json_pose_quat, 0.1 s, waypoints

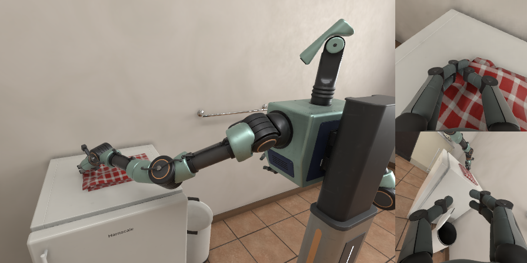R 277 -32 923, 32 94 -12, 70 -15 70, 30, tips 0 -24 145, 12 23 147, -12 23 146. L 624 756 880, 72 34 -60, 47 -88 7, 0, tips 0 0 144, 12 5 144, -12 -1 147. Camera -395 687 1419, 83 -43 -35, -44 -90 4
{"right": {"position": [0.277, -0.032, 0.923], "rotation": [0.150, -0.395, -0.635, -0.647], "gripper": 0.030, "thumb": [0.000, -0.024, 0.145], "index": [0.012, 0.023, 0.147], "middle": [-0.012, 0.023, 0.146]}, "left": {"position": [0.624, 0.756, 0.880], "rotation": [0.079, -0.865, -0.231, -0.439], "gripper": 0.000, "thumb": [0.000, 0.000, 0.144], "index": [0.012, 0.005, 0.144], "middle": [-0.012, -0.001, 0.147]}}

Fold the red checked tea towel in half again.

{"right": {"position": [0.276, -0.033, 0.924], "rotation": [0.151, -0.396, -0.635, -0.645], "thumb": [0.000, -0.024, 0.146], "index": [0.012, 0.024, 0.146]}, "left": {"position": [0.624, 0.755, 0.879], "rotation": [0.082, -0.864, -0.233, -0.439], "thumb": [0.000, -0.027, 0.124], "index": [0.012, 0.023, 0.131], "middle": [-0.012, 0.025, 0.130]}}
